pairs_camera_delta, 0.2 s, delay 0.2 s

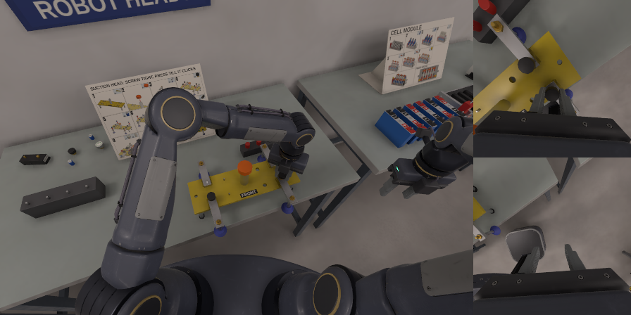R 429 94 583, 0 59 81, 99 10 -8, 50. L 156 60 734, 0 59 81, 91 33 -24, 26. Base. Head 1 54. Camera 1595, 0 -59 -81

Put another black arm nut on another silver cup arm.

R: position x=+0 y=+0 z=+0 rotation rx=+0.0 ry=+0.0 rz=+0.0 | L: position x=+0 y=+0 z=+0 rotation rx=+0.0 ry=+27.8 rz=+37.5 grip=-26
